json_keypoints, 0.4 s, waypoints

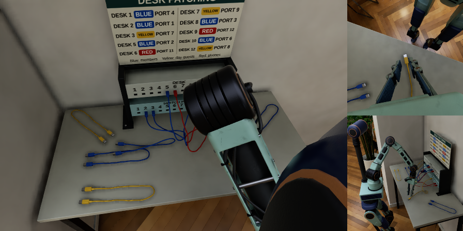R 371 -34 70, -22 -21 -95, -69 72 0, 27. Base. Camera -2 252 820, 64 -1 -77, 1 -100 2
{"arm": {"points": [397.6, -8.3, 184.2, 387.3, -50.9, 70.1, 354.8, -17.0, 70.0]}, "base": [0.0, 0.0, 0.000]}

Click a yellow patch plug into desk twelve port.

{"arm": {"points": [398.2, -7.3, 157.1, 386.7, -49.5, 43.0, 355.2, -14.6, 42.9]}}
